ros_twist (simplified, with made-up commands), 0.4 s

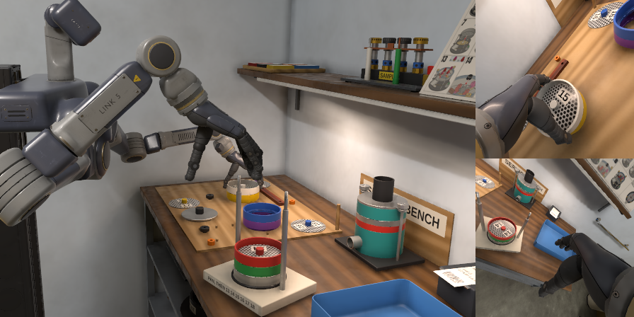R 340 -430 355, 0 0 -100, 100 0 0, 96, tips 15 -12 123, 21 106 124, 4 106 125, -13 107 122, -28 104 102. L 613 420 56, 0 0 -100, -97 26 0, 96, tips 16 19 119, 21 -114 119, 4 -113 122, -13 -111 120, -28 -106 101. Base. Camera 152 -1256 589, 25 94 -24, 97 -25 2

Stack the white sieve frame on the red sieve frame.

right_twist: {linear: {x: 0.000, y: 0.001, z: 0.000}, angular: {x: 0.00, y: 0.00, z: 0.00}}
right_gripper: {position: 0.096}
right_thumb: {thumb_x: 0.000, thumb_y: 0.000, thumb_z: 0.000}
right_index: {index_x: 0.000, index_y: 0.000, index_z: 0.000}
right_middle: {middle_x: 0.000, middle_y: 0.000, middle_z: 0.000}
right_ring: {ring_x: 0.000, ring_y: 0.000, ring_z: 0.000}
right_little: {little_x: 0.000, little_y: 0.000, little_z: 0.000}
left_twist: {linear: {x: 0.007, y: -0.065, z: 0.091}, angular: {x: 0.00, y: 0.00, z: -0.15}}
left_gripper: {position: 0.096}
left_thumb: {thumb_x: -0.003, thumb_y: -0.014, thumb_z: 0.003}
left_index: {index_x: 0.000, index_y: 0.007, index_z: 0.003}
left_middle: {middle_x: -0.001, middle_y: 0.005, middle_z: 0.001}
left_ring: {ring_x: 0.003, ring_y: 0.006, ring_z: 0.001}
left_little: {little_x: 0.000, little_y: 0.000, little_z: 0.000}
cmd_vel: {linear: {x: 0.000, y: 0.000}, angular: {z: 0.000}}
